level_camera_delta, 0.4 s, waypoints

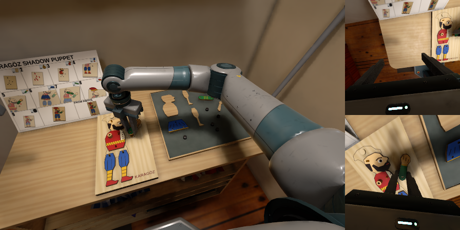R -175 552 401, 0 100 0, 94 0 -33, 26. L -522 306 265, 0 100 0, 96 0 28, 128. Base. Head -16 49. Camera 602, 0 75 66, 100 0 0

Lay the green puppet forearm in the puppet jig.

R500508500500499500474 L500500500500500500500 B500500500
